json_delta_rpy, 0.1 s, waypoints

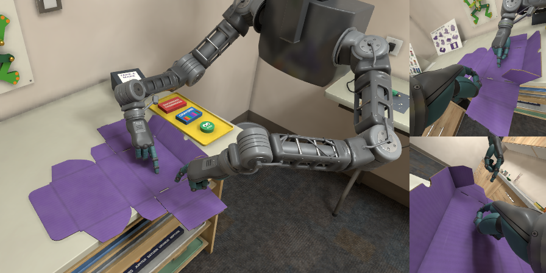R 643 -80 822, 5 11 -99, 33 94 12, 0, tips 33 78 94, 29 110 121, 5 41 64, -10 38 59. L 642 165 904, -8 -13 -99, -69 72 -4, 0, tips 33 -78 95, 29 -110 122, 6 -40 64, -10 -37 59. Base. Camera 1106 613 1577, -57 -55 -61, -73 67 8

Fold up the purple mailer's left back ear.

{"right": {"position": {"x": -3.4, "y": -4.6, "z": -12.6}, "rotation": {"roll": -2.6, "pitch": 0.7, "yaw": -0.9}, "thumb": {"thumb_x": 0.3, "thumb_y": 0.1, "thumb_z": 0.5}, "index": {"index_x": -3.9, "index_y": -19.3, "index_z": 5.0}, "middle": {"middle_x": 0.0, "middle_y": 0.1, "middle_z": 0.0}, "ring": {"ring_x": 0.1, "ring_y": -0.3, "ring_z": 1.0}}, "left": {"position": {"x": 53.5, "y": 23.3, "z": -23.6}, "rotation": {"roll": -1.5, "pitch": 3.7, "yaw": 7.4}, "grip": 0.01, "thumb": {"thumb_x": 0.4, "thumb_y": 0.3, "thumb_z": 0.2}, "index": {"index_x": 1.0, "index_y": -1.5, "index_z": -0.9}, "middle": {"middle_x": 0.0, "middle_y": 0.0, "middle_z": -0.1}, "ring": {"ring_x": 0.0, "ring_y": 0.1, "ring_z": 0.0}}, "base": {"forward": 0.1, "left": -0.6, "turn_left": 0.0}}
